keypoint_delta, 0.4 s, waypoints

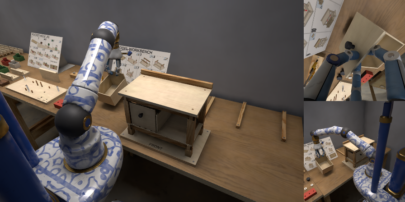R -241 515 1081, -4 100 -7, -50 -8 -86, 23, tips 0 3 142, 20 19 147, -20 19 147. Base. Camera 697, -3 56 83, 100 5 0

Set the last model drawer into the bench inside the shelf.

R500495500501501503497500496t500513490i500492499m500492499 B500500500
